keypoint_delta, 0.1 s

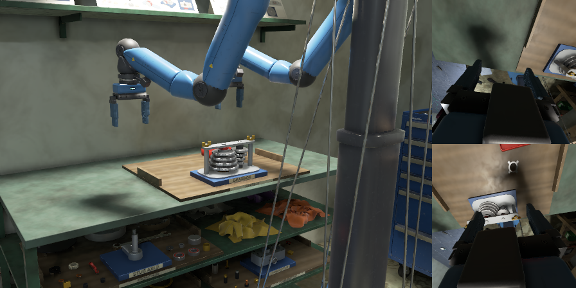R 53 216 1653, 0 100 0, 82 0 57, 94. L -275 230 1341, 0 100 0, 82 0 57, 94. Base. Camera 483, 0 22 98, 100 -1 0

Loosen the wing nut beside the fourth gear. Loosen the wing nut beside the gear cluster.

R511510491488501520511501480 L520506510507501488492501513
